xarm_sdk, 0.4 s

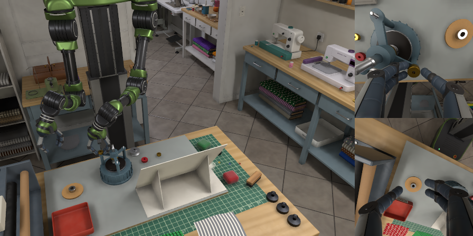R 451 -410 1085, -1 0 -100, -47 88 1, 45, tips 0 -32 145, 12 30 146, -12 30 146. L 476 -198 1001, 1 1 -100, -16 -99 -1, 25, tips 0 23 145, 12 -19 146, -12 -20 146. Base. Camera 1696 -336 1971, -76 35 -55, 42 91 0
right.set_servo_cartesian([451.2, -410.4, 1085.0, 179.6, -0.4, -152.2])
right.set_gripper_position(303)
right.move_thumb(0.0, -31.6, 145.3)
right.move_index(11.5, 30.4, 146.3)
right.move_middle(-11.5, 30.4, 146.3)
left.set_servo_cartesian([476.3, -198.4, 1001.5, -179.5, -0.4, -9.2])
left.set_gripper_position(168)
left.move_thumb(0.0, 22.7, 144.9)
left.move_index(11.5, -18.6, 146.3)
left.move_middle(-11.5, -19.9, 146.4)
base.move(0.0, 0.0, 0.0)

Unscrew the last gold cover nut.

right.set_servo_cartesian([451.1, -410.4, 1085.0, 179.6, -0.3, -152.2])
right.set_gripper_position(304)
right.move_thumb(0.0, -31.8, 145.3)
right.move_index(11.5, 30.5, 146.0)
right.move_middle(-11.5, 30.5, 146.0)
left.set_servo_cartesian([474.8, -199.2, 1002.8, -179.9, -0.2, -59.7])
left.set_gripper_position(112)
left.move_thumb(0.0, 17.9, 144.9)
left.move_index(11.5, -14.7, 146.3)
left.move_middle(-11.5, -15.6, 146.4)
base.move(0.0, -0.2, 0.0)
